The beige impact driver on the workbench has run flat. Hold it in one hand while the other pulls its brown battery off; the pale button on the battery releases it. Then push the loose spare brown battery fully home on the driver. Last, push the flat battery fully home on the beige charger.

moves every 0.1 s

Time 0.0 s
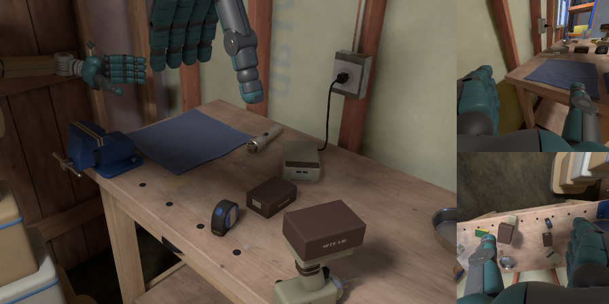C530 R495544393501600499442501582156t500404681i543593684m514593684r486593684l457593684e432490339 L407624600596516477475508403156t500597680i543407683m514407683r486407683l457407683e291594555

R495499497 L499499500
R501506495503501502500t500506500i500494500m500494500r500494500l500494500e500502500
R509516492508502505500t500511500i500489500m500489500r500489500l500489500e499490506
R517525490512503505500t500511500i500489500m500489500r500489500l500489500e499484509 L499498499
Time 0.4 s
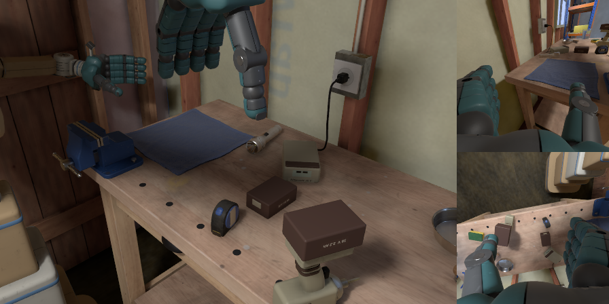C530 R498549391496600507444492582148t500411682i543585684m514585684r486585684l457585684e432489340 L407624600596516477475508403156t500597680i543407683m514407683r486407683l457407683e291594555

R524527491514503502500t500510499i500489500m500489500r500489500l500489500
R530529492515503497500t500509499i500489500m500489500r500489500l500489500
R535531493515502492500t500509499i500491499m500491499r500491499l500491499
R536533494514501488500t500505499i500497499m500497499r500497499l500497499
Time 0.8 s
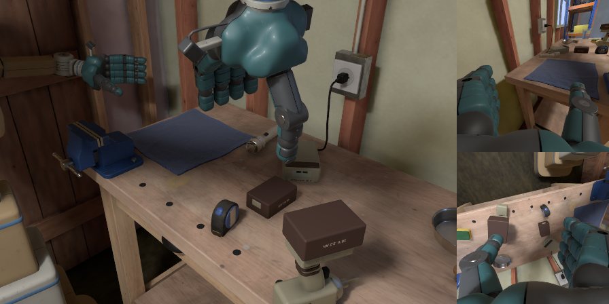C530 R513563389500596529445476580125t500422681i543572684m514572684r486572684l457572684e434485344 L407624600596516477475508403156t500597680i543407683m514407683r486407683l457407683e291594555

R536533495512501485500t500503500i500497500m500497500r500497500l500497500
R534531496511501482500t500499500i500499500m500499500r500499500l500499500
R530529496509501481500t500505501i500496501m500496501r500496501l500496501
R525526494507502481500t500503500i500499500m500499500r500499500l500499500
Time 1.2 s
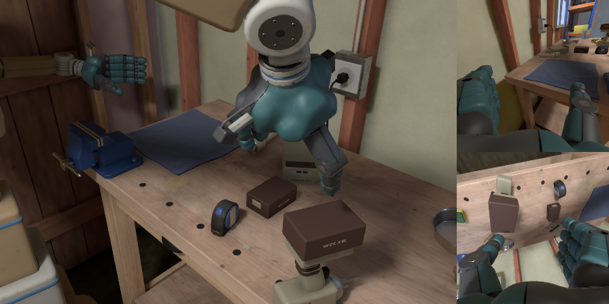C530 R529578387523587543440478577121t500424681i543570684m514570684r486570684l457570684e437487347 L407624600596516477475508403156t500597680i543407683m514407683r486407683l457407683e291594555

R520523494506503480500t500505500i500498500m500498500r500498500l500498500
R516521494505505480500t500499500i500501500m500501500r500501500l500501500
R512518494504506480500t500500499
R509516494502507482500e493517484
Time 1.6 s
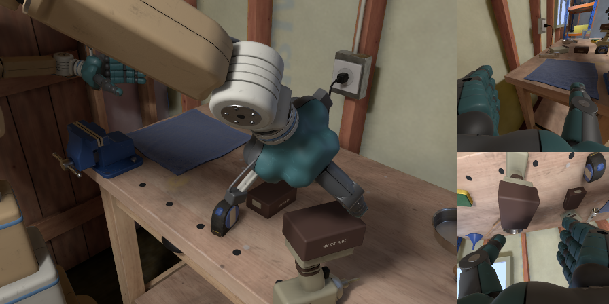C530 R538588384549574546440490580119t500426681i543571684m514571684r486571684l457571684e435495340 L407624600596516477475508403156t500597680i543407683m514407683r486407683l457407683e291594555

R505512496500508483500e491521483
R503508498499510484500e490520483
R500503500499510486500
R497502499497510489500e495510493
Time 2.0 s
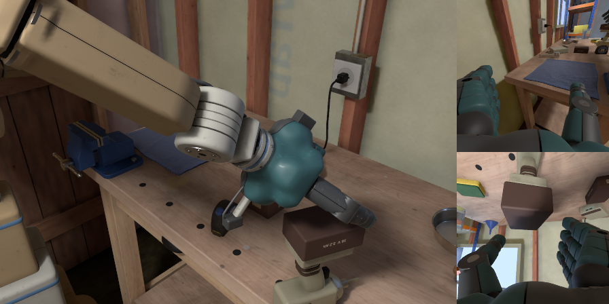C530 R541592383570562536452504587119t500426680i543571684m514571684r486571684l457571684e432502334 L407624600596516477475508403156t500597680i543407683m514407683r486407683l457407683e291594555

R496499499496511491500e494515491
R495499499494512493500e491526486
R494499500493510497500e492533486
R494498500493509501500e495534490
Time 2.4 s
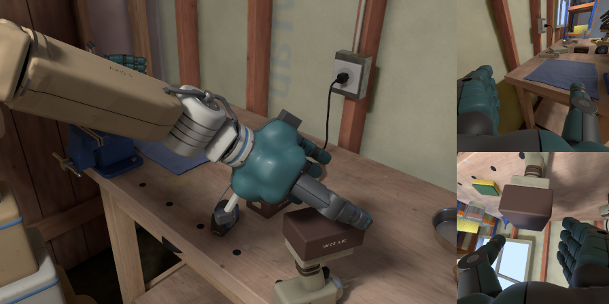C530 R541593382579559518468515593119t500426680i543571684m514571684r486571684l457571684e429512329 L407624600596516477475508403156t500597680i543407683m514407683r486407683l457407683e291594555

R495497501492509504500e498536495
R497496501492508507500e503537499
R499496500493506510500
R501496497494504513500
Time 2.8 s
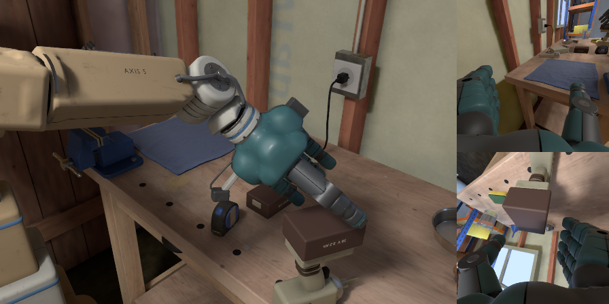C530 R541593381572569502476522594119t500426680i543571684m514571684r486571684l457571684e430525328 L407624600596516477475508403156t500597680i543407683m514407683r486407683l457407683e291594555

R501497496495503516500
R500497495497501518500
R499496494500500519500
R498494494502499518500
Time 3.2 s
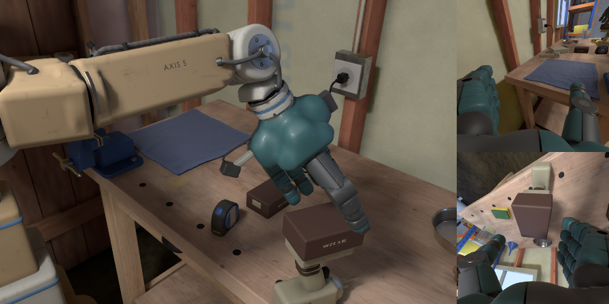C530 R541592379550587499471517594119t500426680i543571684m514571684r486571684l457571684e436535334 L408624600596516477475508403156t500597680i543407683m514407683r486407683l457407683e291594555

R497492494505498517500
R496491493507498517500
R495491494508498515500
R495491496507498511500
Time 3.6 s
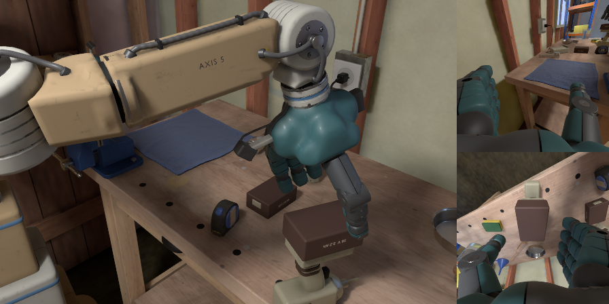C530 R539590377527596511466499594119t500426680i543571684m514571684r486571684l457571684e443538340 L407624600596516477475508403156t500597680i543407683m514407683r486407683l457407683e291594555

R496494498504499505500
hold
hold
R498497499499500500500
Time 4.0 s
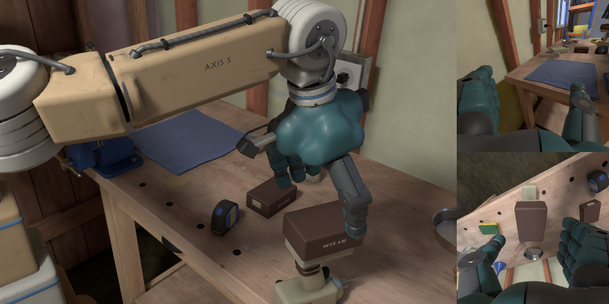C530 R539589377525596514465496594119t500426680i543571684m514571684r486571684l457571684e444538342 L407624600596516477475508403156t500597680i543407683m514407683r486407683l457407683e291594555

R498498499
hold
hold
hold
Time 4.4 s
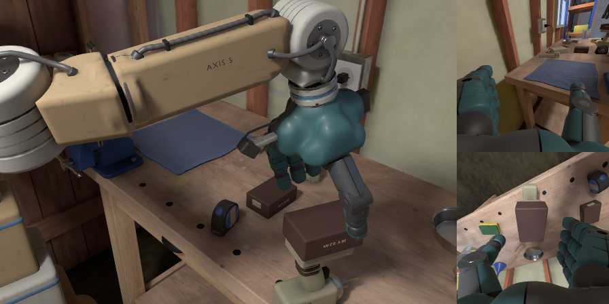C530 R539589376524596513465496594119t500426680i543571684m514571684r486571684l457571684e445538342 L408624600596516477475508403156t500597680i543407683m514407683r486407683l457407683e291594555

R496496500
R495495500
hold
hold
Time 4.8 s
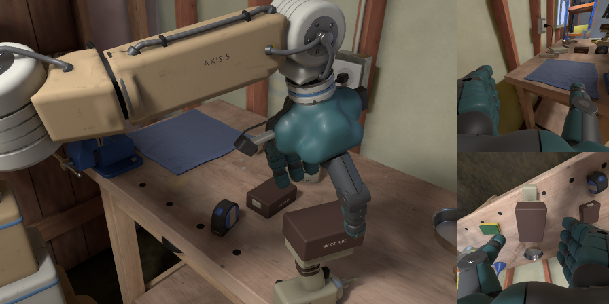C530 R538588376524596513465496594119t500426680i543571684m514571684r486571684l457571684e444537341 L407624600596516477475508403156t500597680i543407683m514407683r486407683l457407683e291594555

hold
R497510498t500506501i500496500m500496500r500496500l500496500
R497522497t500512501i500491500m500491500r500491500l500491500
R497528498t500513501i500489500m500489500r500489500l500489500
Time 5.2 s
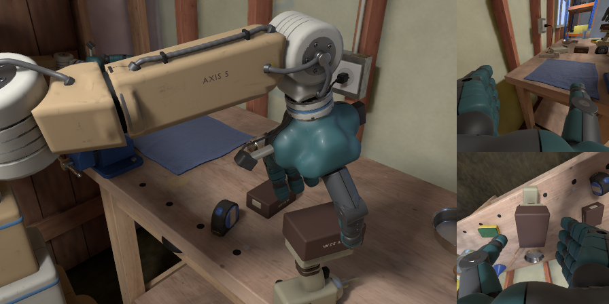C530 R538595376524596513465496594108t500432681i543565684m514565684r486565684l457565684e444540341 L407624600596516477475508403156t500597680i543407683m514407683r486407683l457407683e291594555

R497528499t500511500i500489500m500489500r500489500l500489500
R498522500t500511500i500489500m500489500r500489500l500489500
R497514501t500510500i500489500m500489500r500489500l500489500
R497506500499501499500t500511500i500489500m500489500r500489500l500489500
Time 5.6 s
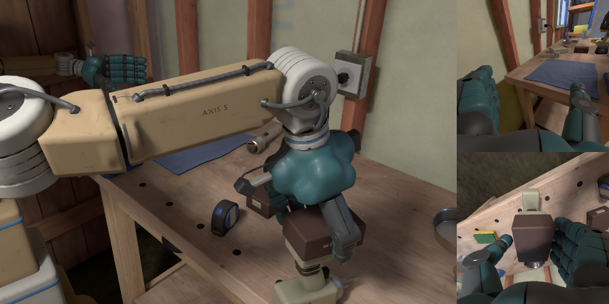C530 R538605376524596513465496594083t500443681i543552684m514552684r486552684l457552684e443546342 L408624600596516477475508403156t500597680i543407683m514407683r486407683l457407683e291594555

Rt500511500i500488500m500488500r500488500l500488500
R498497500500500500500t500511500i500495500m500495500r500495500l500495500
Rt500505499i500495499m500495499r500500499l500501499
Rt500504499i500498499m500498499r500498499l500498499
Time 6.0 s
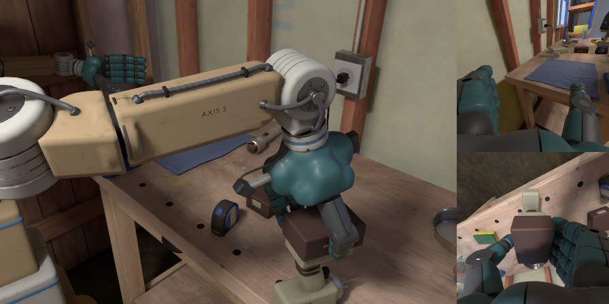C530 R538605376524596513465496594071t500450681i543547684m514547684r486547684l457547684e443547342 L407624600596516477475508403156t500597680i543407683m514407683r486407683l457407683e291594555

Rt500513498i500493499m500492499r500492499l500492499
Rt500523495i500489498m500488498r500488498l500488498
Rt500525494i500488498m500488498r500488498l500488498
Rt500526494i500487498m500487498r500487498l500487498
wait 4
R498495500
R498487500
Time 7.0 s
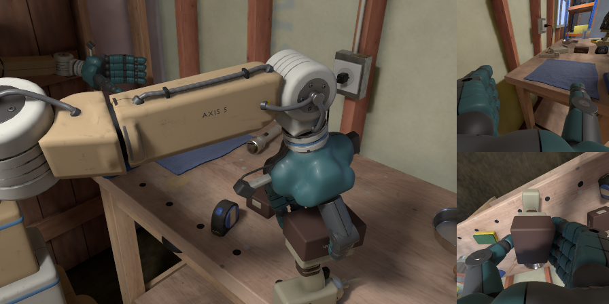C530 R538605376524596513465496594068t500451680i543545683m514545683r486545683l457545683e442547342 L407624600596516477475508403156t500597680i543407683m514407683r486407683l457407683e291594555

R498477500
R498465501
R496457500
R496468500
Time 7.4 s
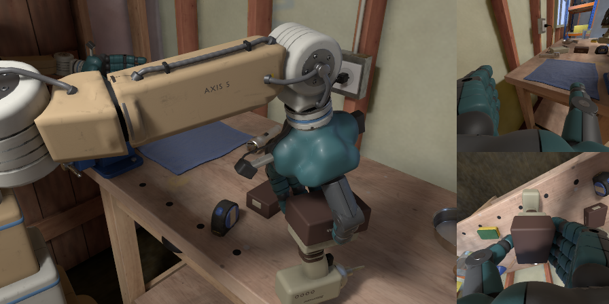C530 R538595376524596513466496594068t500451680i543545683m514545683r486545683l457545683e443540341 L408624600596516477475508403156t500597680i543407683m514407683r486407683l457407683e291594555

R497484500
L499499500
hold
hold
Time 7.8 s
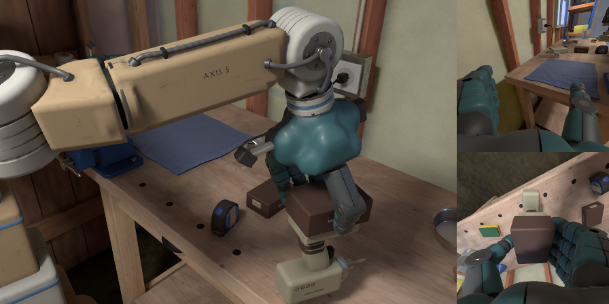C530 R538593376524596513466496594068t500451680i543545683m514545683r486545683l457545683e443539341 L408624600596516477475508403156t500597680i543407683m514407683r486407683l457407683e291594555

hold
hold
R496493500
hold
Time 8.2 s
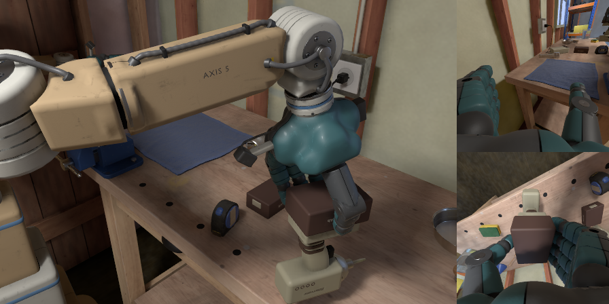C530 R538592376524596513466496594068t500451680i543545683m514545683r486545683l457545683e443538341 L407624600596516477475508403156t500597680i543407683m514407683r486407683l457407683e291594555

hold
R496486508500501500500 L503497498t500497500i500503500m500503500r500503500l500503500
R495478519501502500500 L509495495501500499500t500491500i500509500m500509500r500509500l500509500
R493479535502503500500 L514493493502500498500t500488500i500512500m500512500r500512500l500512500
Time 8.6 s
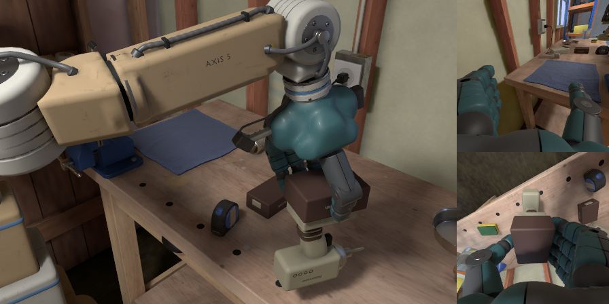C530 R538588381524596513468496595068t500451680i543545683m514545683r486545683l457545683e444538342 L411623599596515477475509404153t500591681i543413684m514413684r486413684l457413684e292594554

R492486547502504501500 L516492492502500498500t500489500i500511500m500511500r500511500l500511500
R492490554503505501500 L520491490502500498500t500490500i500511500m500511500r500511500l500511500
R492490555503505500500 L522489488503501498500t500490499i500511500m500511500r500511500l500511500
R491490553503505500500 L522489487503501498500t500490500i500511500m500511500r500511500l500511500
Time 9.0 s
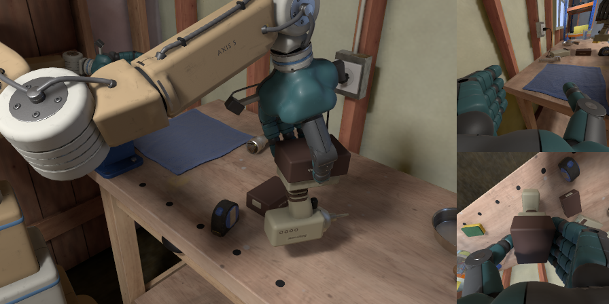C530 R535586405525596514475492597068t500451680i543545683m514545683r486545683l457545683e451547352 L420619594596513476475514404126t500579681i543427684m514427684r486427684l457427684e297597553

R490489552503505501500 L522489488503500498500t500490500i500511500m500511500r500511500l500511500
R489488552504505501500 L522489488503500497500t500490500i500511500m500511500r500511500l500511500
R489488553504505500500 L522488488503500497500t500490500i500511500m500511500r500511500l500511500
R490488553503505500500 L521490488502500498500t500490500i500511500m500511500r500511500l500511500
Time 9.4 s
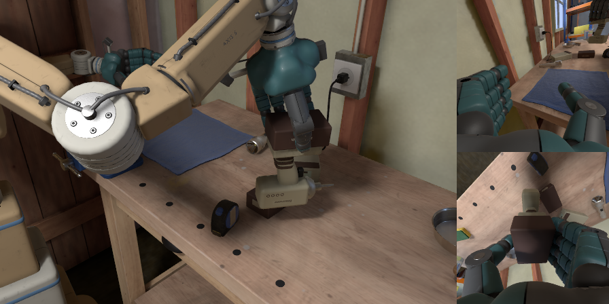C530 R532584428525595516484488598068t500451680i543545683m514545683r486545683l457545683e457557368 L431616589597511477475519405103t500569681i543440684m514440684r486440684l457440684e303600550

R490487553503505500500 L522490488502501498500t500490500i500504500m500504500r500504500l500504500
R489487553504505500500 L523489488503501498500t500490500i500504500m500504500r500504500l500504500
R489487552504505500500 L522489488503500498500t500500499i500501500m500501500r500501500l500501500
R489486552504504500500 L522488487503500498500t500493500i500506500m500506500r500506500l500506500
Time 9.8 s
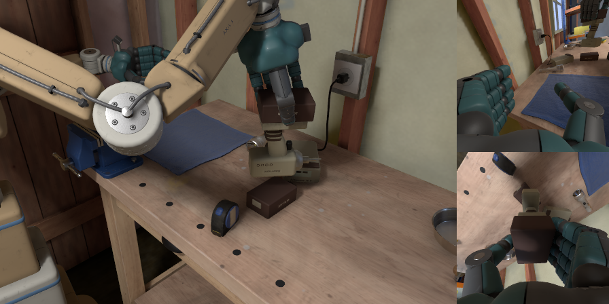C530 R529581451526595518492483598068t500451680i543545683m514545683r486545683l457545683e461564389 L442612583597509477475523406091t500561681i543444684m514444684r486444684l457444684e311602547

R489485552504504500500 L522489487503500498500t500497500i500503500m500503500r500503500l500503500
R489485552504505500500 L522489488502500498500t500496500
R489485551504505500500 L522489488502501498500t500497500i500501500m500501500r500501500l500501500
R489485552504505500500 L522489488503501498500t500489499i500505499m500505499r500505499l500505499
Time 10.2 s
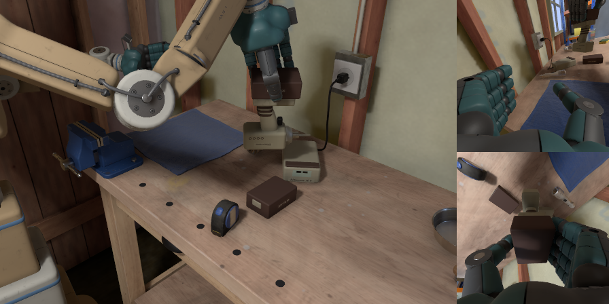C530 R526577474527594520500479598068t500451680i543545683m514545683r486545683l457545683e461565411 L453608578597507476475528407084t500558681i543447684m514447684r486447684l457447684e319603545

R488485552503505500500 L522489487503500497500t500500499i500500499m500500499r500500499l500500499
R488485552504505499500 L521489488503500497500t500500499i500499500m500499500r500499500l500499500
R488485552504505499500 L522489488503500498500t500502500
R488485551504505499500 L522489487503500498500
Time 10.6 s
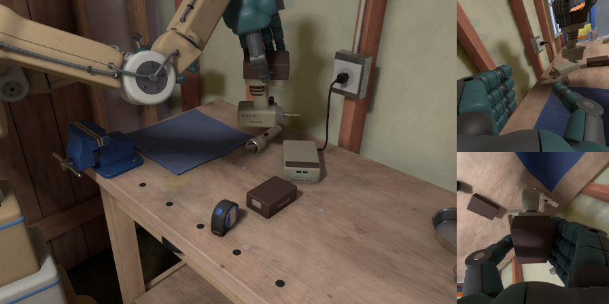C530 R522574497529593521508476597068t500451680i543545683m514545683r486545683l457545683e458563432 L464604573597505476476533409082t500556680i543447684m514447684r486447684l457447684e328603541

R488485551504504499500 L522488487502500498500
R489485551504504499500 L522489488502501498500
R488485551504505499500 L522489487503501498500
R488485551505505499500 L522489487503500498500
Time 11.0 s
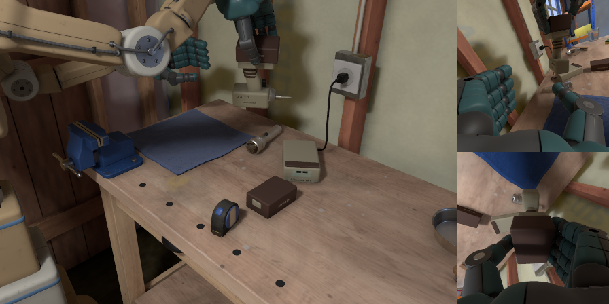C530 R518571521531593522516472595068t500451680i543545683m514545683r486545683l457545683e452555450 L474600567597502475476537410083t500556680i543447684m514447684r486447684l457447684e338602539

R487486550505505499500 L522488487503500498500
R485486549504505499500 L520489487
R483487547504504498500 L517490488502500499500
R478488534504503498500 L514492491502500498500
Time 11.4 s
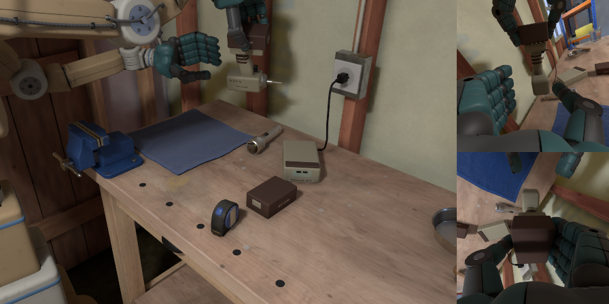C530 R513568543534591523522469592068t500451680i543545683m514545683r486545683l457545683e446543465 L483597563597501475477540411083t500556680i543447684m514447684r486447684l457447684e346600536

R476491519 L510493493
R484493505 L505494494501500500500
R494494498
R500494496502500500500
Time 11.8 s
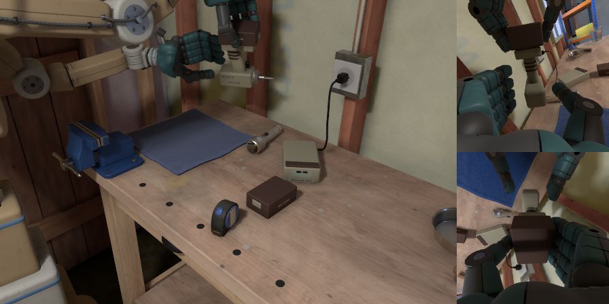C530 R507567546534591523523468592068t500451680i543545683m514545683r486545683l457545683e442544468 L486595562597500475477542412083t500556680i543447684m514447684r486447684l457447684e349599536

hold
hold
R497494497
L497497497
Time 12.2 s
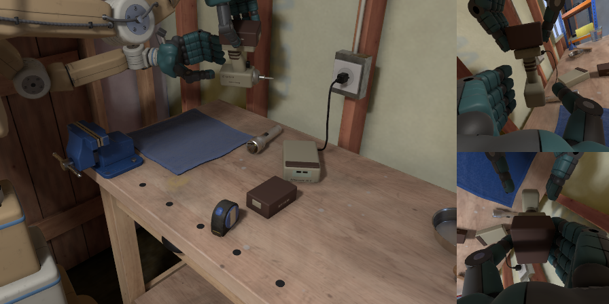C530 R508567546534591524523467592068t500451680i543545683m514544683r486545683l457545683e442543468 L486595562597501475477541412083t500556680i543447684m514447684r486447684l457447684e349599536

L496496496
L497496497
hold
L499497498
hold
L500497497t500498500i500502500m500502500r500502500l500502500
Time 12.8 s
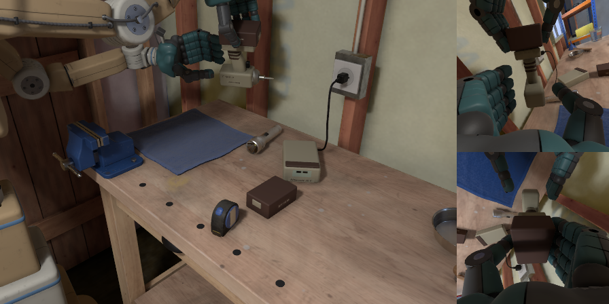C530 R508567546534591524523467592068t500451680i543545683m514544683r486545683l457545683e442543468 L485595562597501475477541412083t500556680i543447684m514447684r486447684l457447684e348599535

L510497497t500493500i500507500m500507500r500507500l500507500
L523497496500499499500t500488500i500512500m500512500r500512500l500512500
L532497492t500488500i500512500m500512500r500512500l500512500
L535498489t500488500i500512500m500512500r500512500l500512500
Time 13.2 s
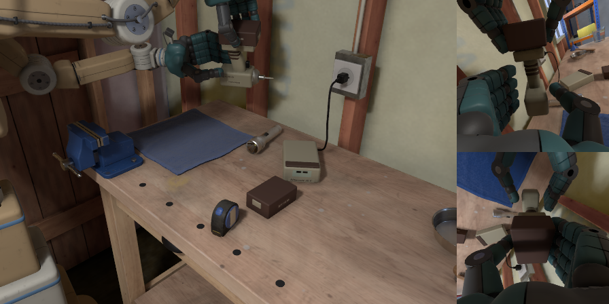C530 R508567546534591524523467592068t500451680i543545683m514544683r486545683l457545683e442543468 L494595561597499476478541412065t500548680i543457684m514457684r486457684l457457684e356595536

L530497489t500488500i500512500m500512500r500512500l500512500
L520497492t500488500i500513500m500513500r500513500l500513500
L508497495t500488500i500513500m500513500r500513500l500513500
Lt500488500i500506500m500506500r500506500l500506500
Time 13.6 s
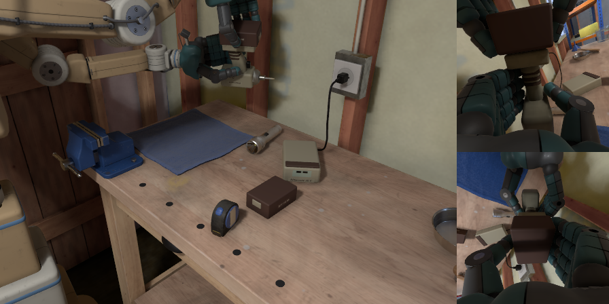C530 R508567546534591524523467592068t500451680i543544683m514544683r486544683l457544683e442544468 L505595558597500476478541412038t500536680i543472684m514472684r486472684l457472684e365588535

L497497498t500495500i500505500m500505500r500505500l500499500
Lt500493498i500503499m500503499r500503499l500503499
Lt500484494i500508497m500507497r500507497l500508497
Lt500476491i500512496m500511496r500511496l500512496
Lt500476491
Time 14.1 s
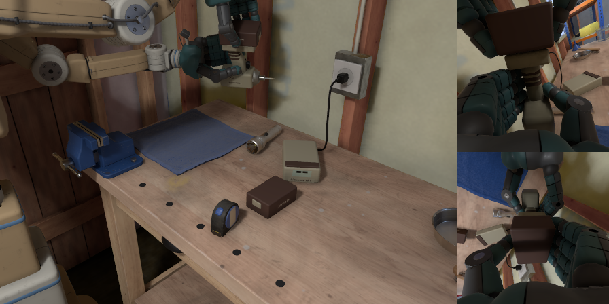C530 R508567546534591523523468592068t500451680i543544683m514544683r486544683l457544683e442543468 L505595558597500476478542412033t500533680i543474683m514474683r486474683l457474683e365588535

Lt500475491i500512497m500511497r500511497l500512497
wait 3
R498497498t500516498i500493499m500493499r500493499l500493499 L498497497
Rt500503500i500499500m500499500r500499500l500499500
Rt500499500i500501500m500501500r500501500l500501500
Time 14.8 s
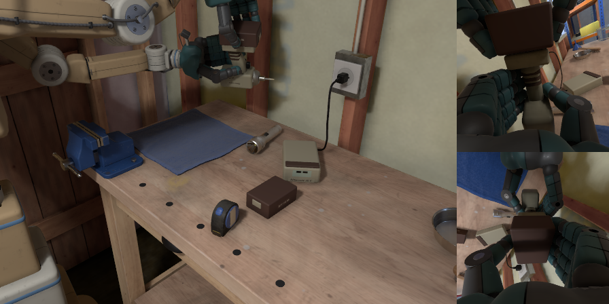C530 R508567546534591523523468592069t500450680i543545684m514545684r486545684l457545684e442543468 L505595558597500477479542412033t500533680i543474684m514474684r486474684l457474684e365589535

R497495497501500499500t500499500i500502500m500502500r500502500l500502500
Rt500499500i500502500m500502500r500502500l500502500
R497496496t500499500i500503500m500503500r500503500l500503500
R497488494t500494500i500508500m500508500r500508500l500508500 L498491497
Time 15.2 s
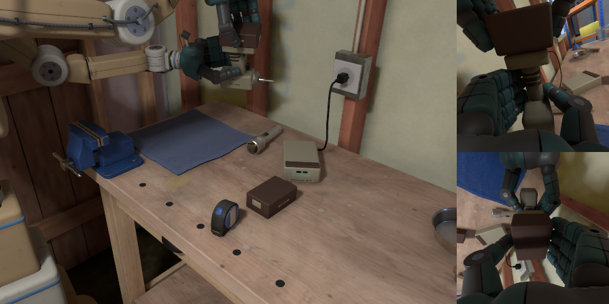C530 R508566546535590524523466591074t500447680i543547684m514547684r486547684l457547684e442544468 L505596558597500476478541411033t500533680i543474684m514475684r486475684l457474684e365589535

R496478491500499500500t500487500i500513500m500513500r500513500l500513500
R495476489500493498500t500481500i500517500m500517500r500517500l500517500 L497492497
R495481489499487496500t500481500i500518500m500518500r500518500l500518500 L496493496501501499500
R495488490499483496500t500481500i500518500m500518500r500518500l500518500 L496494496
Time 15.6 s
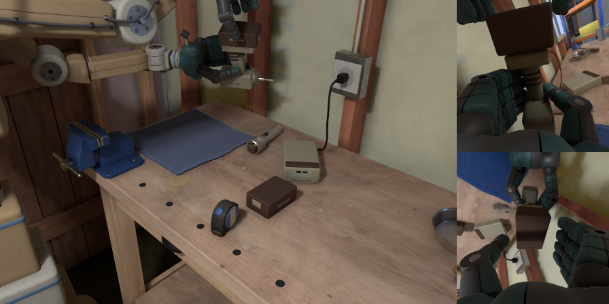C530 R506557543535589528512466593106t500432681i543564684m514564684r486564684l457564684e444544466 L504596558597500476478542412033t500533680i543475684m514475684r486475684l457475684e365589535

R496493492500482495500t500483500i500518500m500518500r500518500l500518500 L496495496
R496497493500483495500t500485500i500512500m500512500r500512500l500512500 L496495496500501500500
R496498494500483495500t500487500i500511500m500511500r500511500l500511500 L495495495501501500500
R496497494500483494500i500508499m500508499r500508499l500508499 L495494496
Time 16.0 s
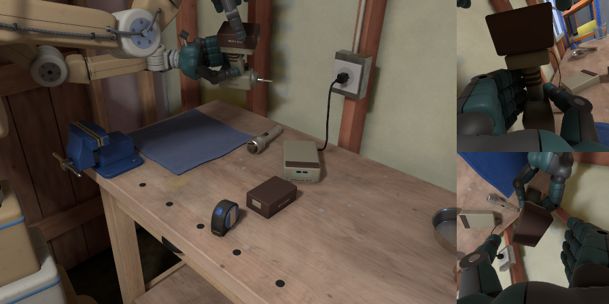C530 R505555541533587537484466593142t500414681i543582684m514582684r486582684l457582684e446549462 L503596557597501475477544413033t500533680i543475684m514475684r486475684l457475684e364589535

R496498494500483494500 L495495496500501499500
R496497494500483495500 L496495496500501499500
R496498494500483495500i500501500m500501500r500501500l500501500 L496495497
R496497495501483494500 L496496497501501499500
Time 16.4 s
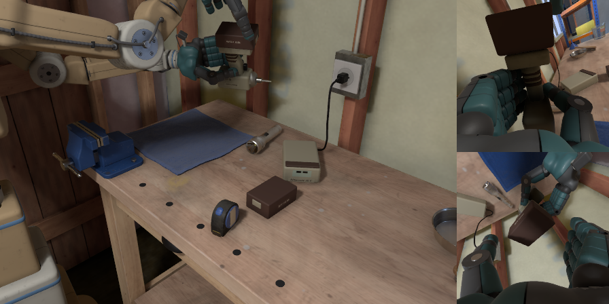C530 R504555539529584546457469585152t500409681i543587683m514587683r486587683l457587683e448554457 L502596556597501474476545414033t500533680i543475684m514475684r486475684l457475684e363590535

R496498494501483494500 L495496496
R496497494500483494500
R496497494500483494500 L496495496500501500500
R496497495500483494500 L496495496501501500500
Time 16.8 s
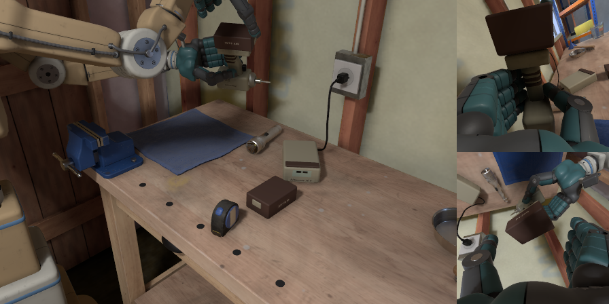C530 R503555537524581553434474570153t500409681i543588683m514588683r486588683l457588683e451557452 L502596556596501473475546415033t500533680i543475684m514475684r486475684l457475684e363590535

R496498495500482494500 L495495497
R496498495500483494500 L495495497500500499500
R496498495500483494500 L495495497500501499500
R496497495500483494500 L495496496500501499500
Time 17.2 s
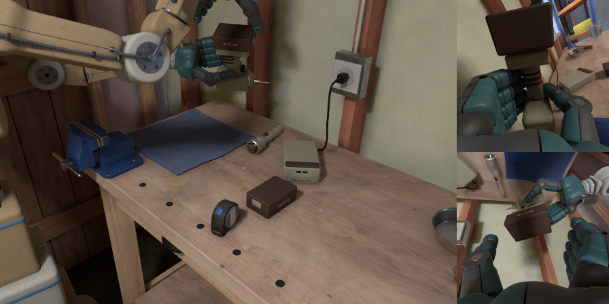C530 R502555535516579558415481549153t500409681i543588683m514588683r486588683l457588683e453557448 L501596555596501472475547416033t500533680i543475684m514475684r486475684l457475684e362591535

R497498495500484494500
R497501497500485494500 L496496497500500500500
R497503498500488495500 L496494497501501500500
R497502499500493498500
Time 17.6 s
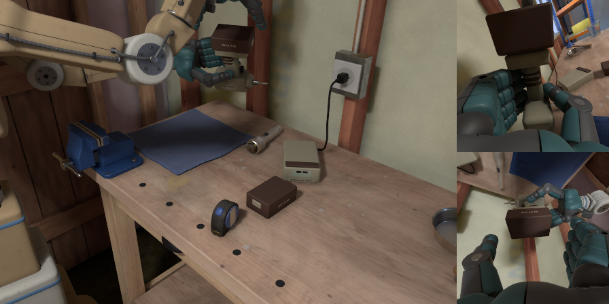C530 R501556534509579561405489529153t500409681i543588683m514588683r486588683l457588683e455557445 L500597554596502471474549417033t500533680i543475684m514475684r486475684l457475684e361592534

hold
L497495499499500499500
hold
hold
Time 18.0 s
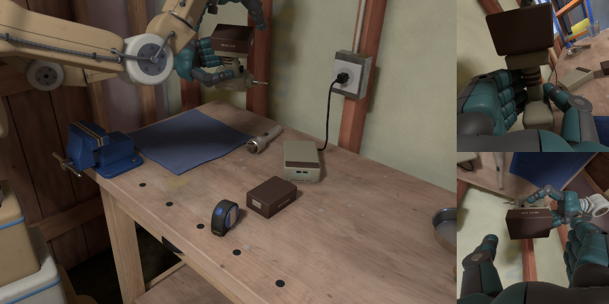C530 R501556534508579561404489527153t500409681i543588683m514588683r486588683l457588683e455557444 L500597554596501471474549417033t500533680i543475684m514475684r486475684l457475684e361592534

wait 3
R499499499
hold
R498498499
hold
R498498499500500499500
